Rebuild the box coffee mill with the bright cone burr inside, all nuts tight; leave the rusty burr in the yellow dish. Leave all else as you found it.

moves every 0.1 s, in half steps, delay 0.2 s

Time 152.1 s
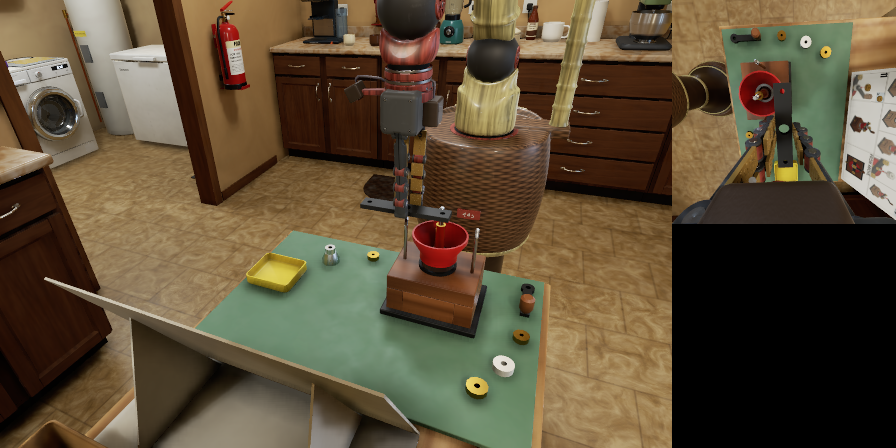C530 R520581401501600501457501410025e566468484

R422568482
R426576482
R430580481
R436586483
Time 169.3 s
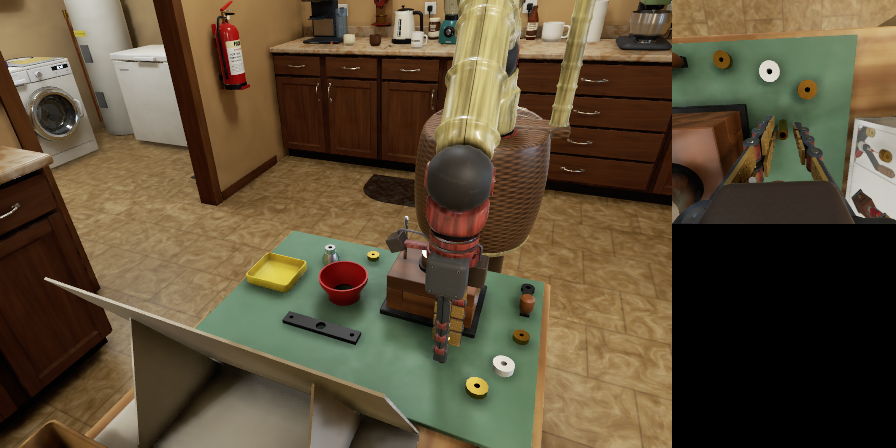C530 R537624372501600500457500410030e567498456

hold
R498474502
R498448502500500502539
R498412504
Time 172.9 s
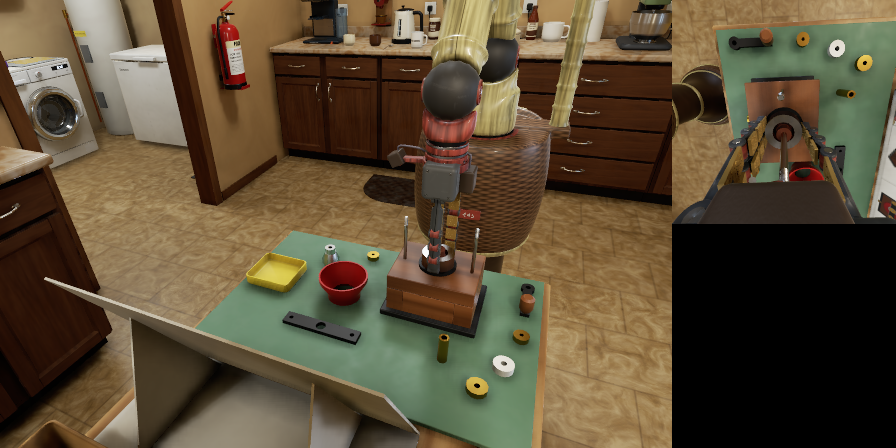C530 R541607408501600500457500410054e572470482

R500452504
R500428502
R500420502
R498416502
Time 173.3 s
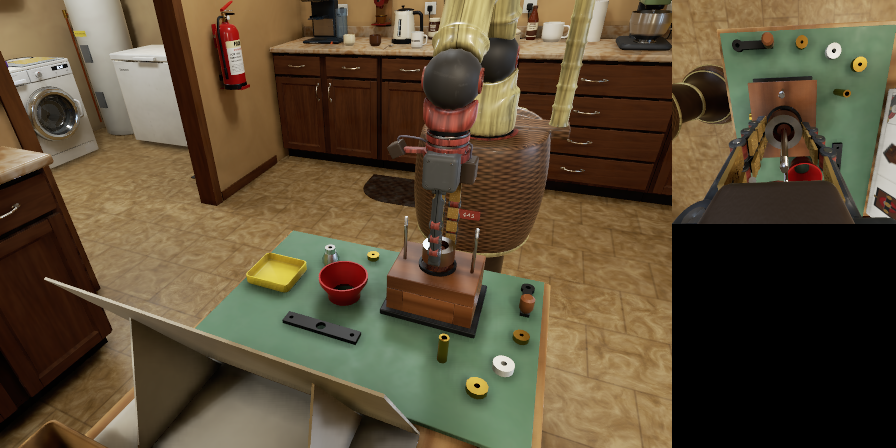C530 R541599408501600499457500410054e574467485

R498418500
R498420502
R498420500
R496424498
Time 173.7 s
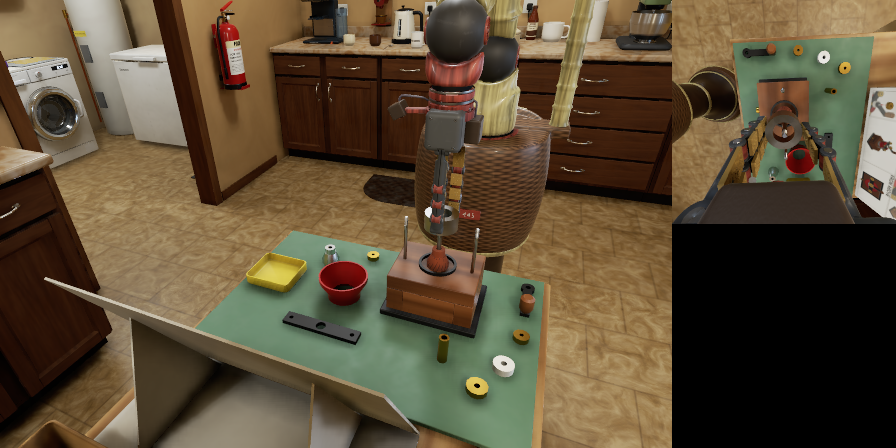C530 R541583408501600499457500410054e576461491

R492434490
R475458469
R461488445
R448524427
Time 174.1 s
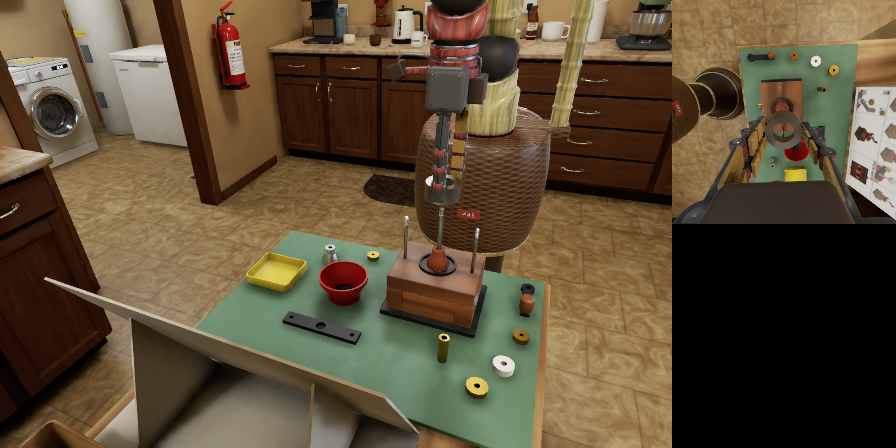C530 R539570405501600500457500410054e577459493

R446550423
R450568429
R455576437498500502500
R461584447
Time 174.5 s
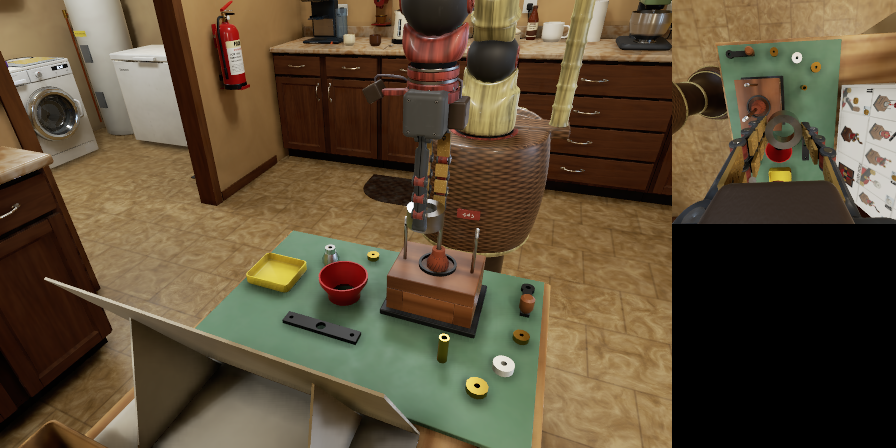C530 R528580389501600501457501410054e568472477

R465592453
R469600459
R473604465
R481604474
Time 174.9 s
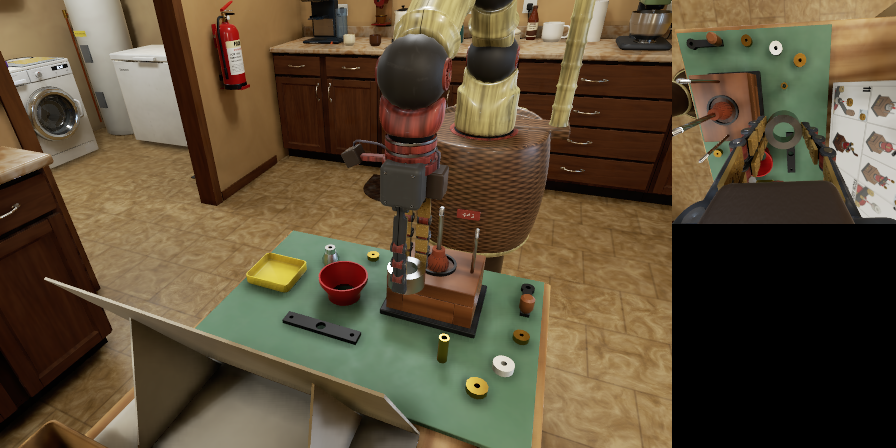C530 R521599378501600501457501410054e561488465

R488600484
R494584492
R498568498498500502515
R500544502
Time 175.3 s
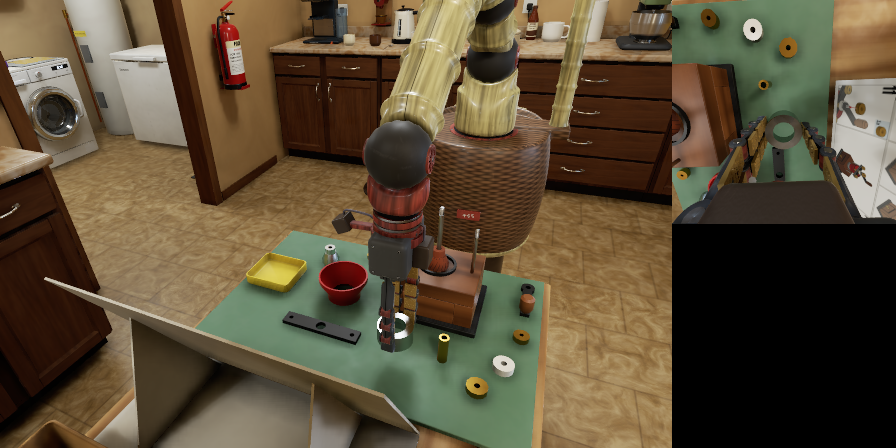C530 R518621373501600501457501410054e557502457

R502528504498500500500
R502510504
hold
hold
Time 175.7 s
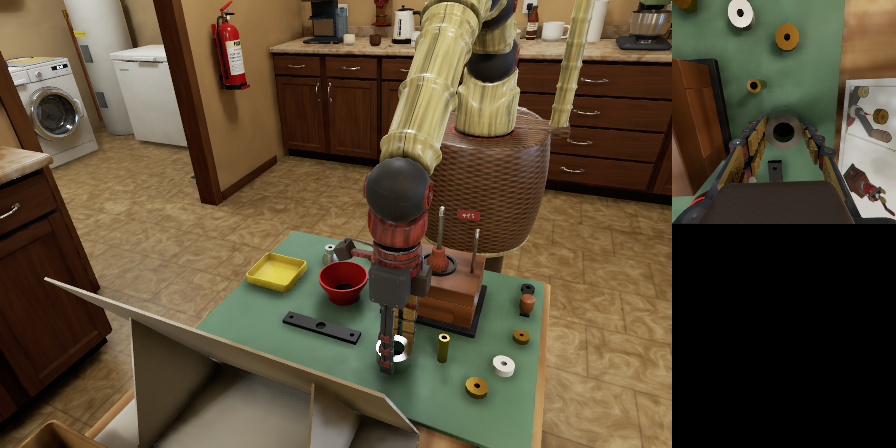C530 R518628373500600500457500410058e557506456

R500498502
hold
hold
hold
